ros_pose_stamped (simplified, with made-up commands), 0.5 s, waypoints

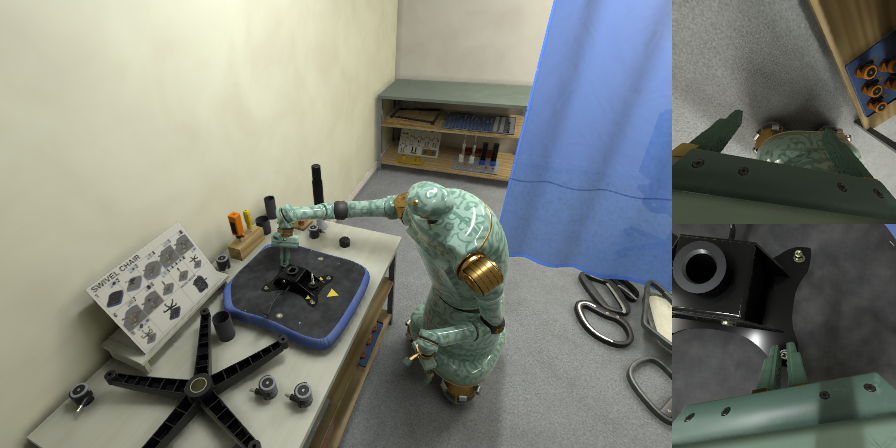R 750 -301 728, 25 36 -90, 90 -44 8, 10. L 365 195 428, -1 -15 -99, -8 -98 15, 110. Base. Camera 940 914 1745, -28 -78 -57, -93 37 -5
right_pose: {position: {x: 0.7503, y: -0.3009, z: 0.7277}, orientation: {x: -0.822, y: -0.524, z: -0.206, w: 0.085}}
right_gripper: {position: 0.0095}
left_pose: {position: {x: 0.3649, y: 0.1950, z: 0.4284}, orientation: {x: 0.996, y: -0.041, z: -0.002, w: 0.077}}
left_gripper: {position: 0.1100}
base: {forward: 0.0000, left: 0.0000, turn_left: 0.000}

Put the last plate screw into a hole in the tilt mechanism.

right_pose: {position: {x: 0.7500, y: -0.3013, z: 0.7248}, orientation: {x: -0.822, y: -0.524, z: -0.206, w: 0.085}}
right_gripper: {position: 0.0077}
left_pose: {position: {x: 0.3649, y: 0.1950, z: 0.4283}, orientation: {x: 0.996, y: -0.041, z: -0.003, w: 0.077}}
base: {forward: 0.0000, left: -0.0001, turn_left: 0.000}
